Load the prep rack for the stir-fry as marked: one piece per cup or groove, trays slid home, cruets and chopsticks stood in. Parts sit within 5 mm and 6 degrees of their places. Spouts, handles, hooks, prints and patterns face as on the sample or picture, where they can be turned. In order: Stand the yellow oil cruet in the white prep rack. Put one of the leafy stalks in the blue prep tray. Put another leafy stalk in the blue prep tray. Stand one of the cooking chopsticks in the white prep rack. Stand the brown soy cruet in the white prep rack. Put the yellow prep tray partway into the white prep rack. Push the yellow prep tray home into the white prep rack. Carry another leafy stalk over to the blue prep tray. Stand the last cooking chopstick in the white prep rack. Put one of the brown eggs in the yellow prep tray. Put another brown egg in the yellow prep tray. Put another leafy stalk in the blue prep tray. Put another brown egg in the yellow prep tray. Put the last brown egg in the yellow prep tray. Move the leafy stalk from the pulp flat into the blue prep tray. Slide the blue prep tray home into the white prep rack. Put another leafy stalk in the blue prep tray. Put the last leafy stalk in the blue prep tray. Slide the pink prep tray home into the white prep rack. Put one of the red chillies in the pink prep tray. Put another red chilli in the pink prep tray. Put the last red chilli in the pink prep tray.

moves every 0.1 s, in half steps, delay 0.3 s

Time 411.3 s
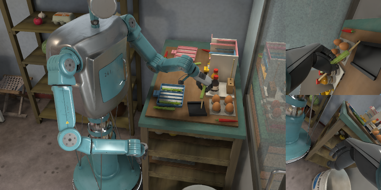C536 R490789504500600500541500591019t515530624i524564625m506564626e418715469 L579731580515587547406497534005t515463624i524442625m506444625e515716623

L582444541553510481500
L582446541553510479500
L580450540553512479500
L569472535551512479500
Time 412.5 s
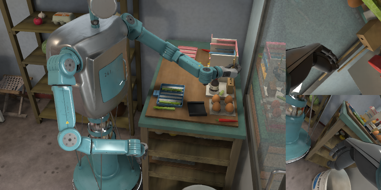C536 R490789504500600500541500591019t515530624i524564625m506564626e418715469 L620711601545500589411492545004t515462624i524443625m506444625e532700624

hold
hold
hold
hold
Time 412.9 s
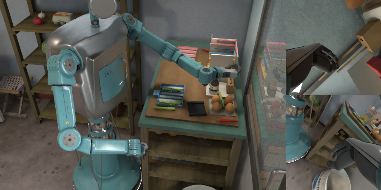C536 R490789504500600500541500591019t515530624i524564625m506564626e418715469 L620712601546500589411492545004t515462624i524443625m506444625e532700624

hold
hold
hold
L500504500
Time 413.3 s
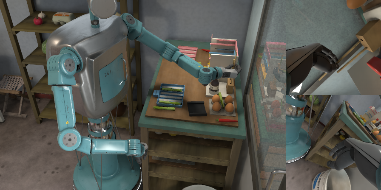C536 R490789504500600500541500591019t515530624i524564625m506564626e418715469 L620712601546500589411492545004t515462624i524443625m506444625e532700624

L500508500
L500510500499498502500
L499510502
L499510502498500499500
L498512499498500499500
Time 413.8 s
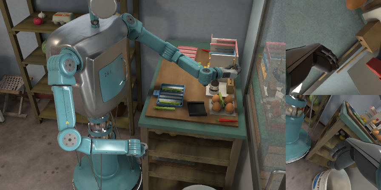C536 R490789504500600500541500591019t515530624i524564625m506564626e418715469 L620712601546500589411492545004t515462624i524443625m506444625e532700624

L500510500
L500510500
L499508502
hold
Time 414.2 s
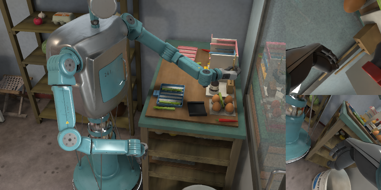C536 R490789504500600500541500591019t515530624i524564625m506564626e418715469 L619715601545501589411492545004t515462624i524443625m506444625e531701623

L500500500
hold
hold
L500510500
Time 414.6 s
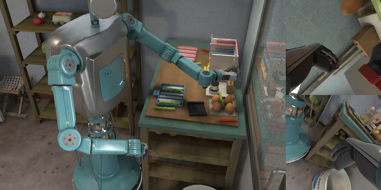C536 R490789504500600500541500591019t515530624i524564625m506564626e418715469 L619716601545501589411492545004t515462624i524443625m506444625e531701623

L500526500
L501538498
L501544498
L498540499
L498530499
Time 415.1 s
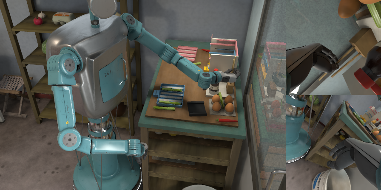C536 R490789504500600500541500591019t515530624i524564625m506564626e418715469 L619720601545501590411492545004t515462624i524443625m506444625e531702622

L500518500
hold
L500502500
hold
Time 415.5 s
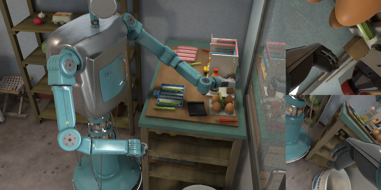C536 R490789504500600500541500591019t515530624i524564625m506564626e418715469 L619727601545501589411492545004t515462624i524443625m506444625e529704619

Lt500495499i499503499m500503499
Lt500498499i500502499m500501499
Lt500501500i500499500m500499500
hold
Lt500502500i500498500m500498500
Lt500502500i500497500m500497500
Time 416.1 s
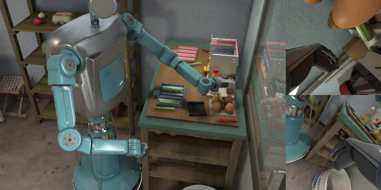C536 R490789504500600500541500591019t515530624i524564625m506564626e418715469 L619728601545501589411492545004t515463624i524443625m506445625e529704619

Lt500503500i500496500m500496500
Lt500504500i500496500m500494500
Lt500504500
hold
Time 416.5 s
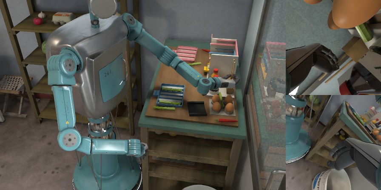C536 R490789504500600500541500591019t515530624i524564625m506564626e418715469 L619728601545501589411492545009t515465624i524441625m506442625e529704619

hold
L495500488
L485500471
L482488460493496502500e504496476
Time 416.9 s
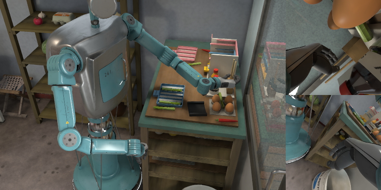C536 R490789504500600500541500591019t515530624i524564625m506564626e418715469 L619728601545501589411492545017t515469624i524437625m506437625e529704619

L483472454486490507500t500501500i500499500m500499500
L492458469475482510500t500507500i500493500m500494500
L503450495463474513500t500512500i500488500m500488500
L511446513457468515500t500517500i500483500m500484500
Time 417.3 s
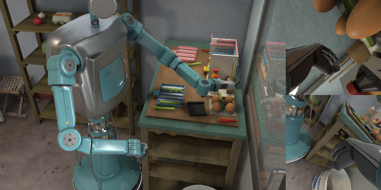C536 R490789504500600500541500591019t515530624i524564625m506564626e418715469 L616726595543505590410492543017t515469624i524437625m506436625e529704616

L513448522453468512500t500515500i500486500m500486500
L512450524452468510500
L512452526450468507500
L509454527451468503500
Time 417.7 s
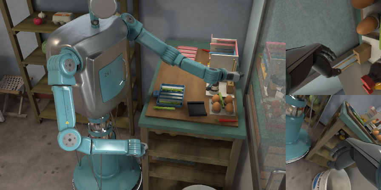C536 R490788504500600500541500591019t515530624i524564625m506564626e418715469 L616717594522534591404493526044t515482624i524423625m506423625e533698610

L509456529452468501500
L511458530451468499500
L509458529452468495500
L506458531452468493500
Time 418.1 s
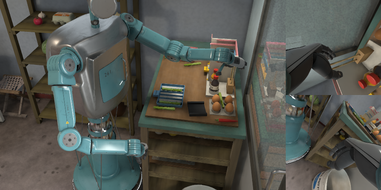C536 R490789504500600500541500591019t515530624i524564625m506564626e418715469 L618708599500566575400494505057t515489624i524418625m506417625e538690608

L506460531453468491500
L506460531454468487500
L506462531454468486500
L506464531453468483500
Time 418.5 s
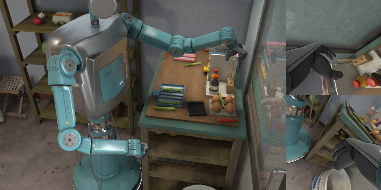C536 R490789504500600500541500591019t515530624i524564625m506564626e418715469 L619700604488589544402495483057t515489624i524418625m506417625e541684609

L506464531454470479500
L503464528457470476500
L501462525459468474500
L500462523461470475500
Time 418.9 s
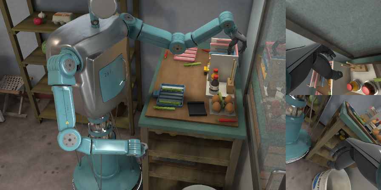C536 R490789504500600500541500591019t515530624i524564625m506564626e418715469 L621692609493600507408496461057t515489624i524418625m506417625e543681613

L499464520464472474500
L498472514473478478500
L499482510483486485500e495512505
L499490504492492492500
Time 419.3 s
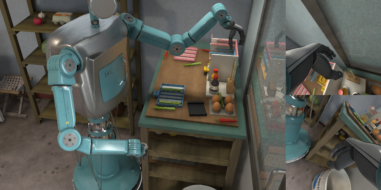C536 R490789504500600500541500591019t515530624i524564625m506564626e418715469 L622683614514596477419498442057t515489624i524418625m506417625e541685616

L499496502
hold
hold
B500499500
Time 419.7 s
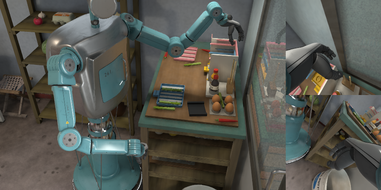C536 R490789504500600500541500591019t515530624i524564625m506564626e418715469 L622680615527591468425499434057t515489624i524418625m506417625e540688616

B503490500
B508476500
B511465500
B511463500
B508472500
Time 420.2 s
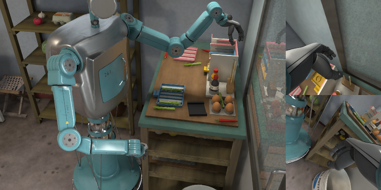C536 R490788502500600500541500591019t515530624i524564625m506564626e418715467 L622680614526591468425499434057t515489624i524418625m506417625e539688615

B503488500
hold
hold
hold
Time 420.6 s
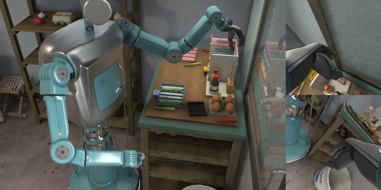C536 R487789486500600500541500591019t515530624i524564625m506564626e414715452 L618679598526591468425499434057t515489624i524418625m506417625e536688600

hold
hold
hold
hold
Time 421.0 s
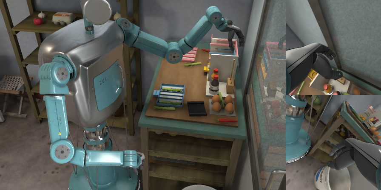C536 R487789487500600500541500591019t515530624i524564625m506564626e414715452 L618680599526591468425499434057t515489624i524418625m506417625e536688600

hold
L491516489499490498500
L482534476495480495500
L471556461492468492500
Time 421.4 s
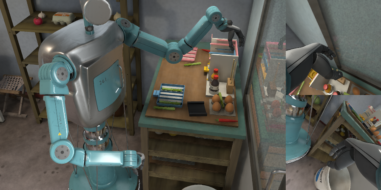C536 R487789487500600500541500591019t515530624i524564625m506564626e414715452 L618680599526591468425499434057t515489624i524418625m506417625e536688600

L464570451491458489500
L457582445489452487500
L455584444490450485500
L457586445492450483500
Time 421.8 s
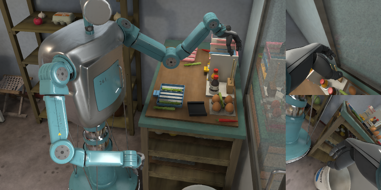C536 R487789487500600500541500591019t515530624i524564625m506564626e414715452 L615686594534589469435499424057t515489624i524418625m506417625e531696595

L459588445494450484500
L459588443496450482500e443530460
L461586444498450483500e461518475
L465584445498450483500e481504478
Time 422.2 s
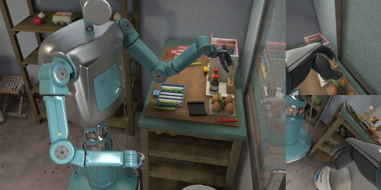C536 R487788487500600500541500591019t515530624i524564625m506564626e414715452 L606704582554582479466498406057t515489624i524418625m506417625e516710584

L467582446498452483500e499492479
L472582451500456484500e515484481
L475580462502462486500e522478481
L485564479500474492500e520480487
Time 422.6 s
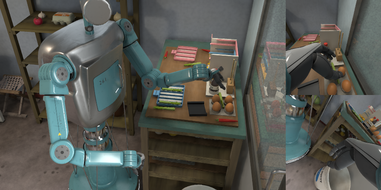C536 R487788487500600500541500591019t515530624i524564625m506564626e414715452 L598723571568573501502499400057t515489624i524418625m506417625e506715577

L492544492499486496500e511486491
L496524499
hold
hold
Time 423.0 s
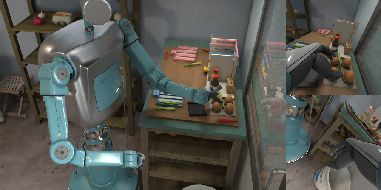C536 R487789487500600500541500591019t515530624i524564625m506564626e414715452 L593739563572566521529499404057t515489624i524418625m506417625e510711573

hold
L500516500
L500530500499500502500
L500534500
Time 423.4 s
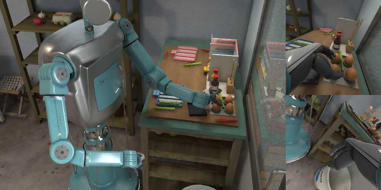C536 R487789487500600500541500591019t515530624i524564625m506564626e414715452 L592742563572565523531498405057t515489624i524418625m506417625e510710572

L500532500
L498530499
L498524499t500496500i500503500m500503500
L500514500t500493500i500505500m500505500
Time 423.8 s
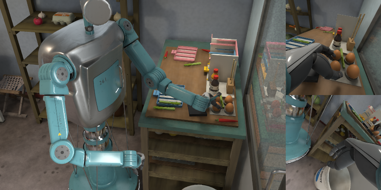C536 R487789487500600500541500591019t515530624i524564625m506564626e414715452 L592748563572566523532498405057t515489624i524418625m506417625e510710572

L502504501i500505500
L502498501t500495500i500505500m500505500
Lt500496500i500505500m500505500
Li500505500m500505500
